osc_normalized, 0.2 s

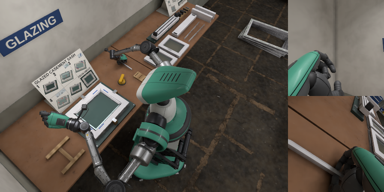R 554 -501 -5, 1 -1 -100, -34 -94 0, 4, tips 18 33 105, 18 60 107, 6 43 72, -10 40 64, -21 39 58. L 603 292 393, 89 -24 -40, -46 -51 -73, 11, tips 17 -29 106, 18 -65 107, 6 -44 74, -10 -40 66, -21 -39 60. Base. Camera 21 559 1263, 14 -53 -84, -94 -34 5

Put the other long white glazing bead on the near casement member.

[0.000, 0.000, 0.003, 0.000, 0.000, 0.000, 1.00, 0.001, 0.015, -0.004, 0.004, -0.015, -0.006, 0.000, 0.000, -0.012, 0.000, 0.000, -0.011, 0.004, 0.003, -0.011, 0.000, 0.000, 0.000, 0.000, 0.000, 0.000, 0.78, 0.000, 0.000, 0.000, 0.000, 0.000, 0.000, 0.000, 0.000, 0.000, 0.000, 0.000, 0.000, 0.000, 0.000, 0.000, 0.000, 0.000, 0.000]
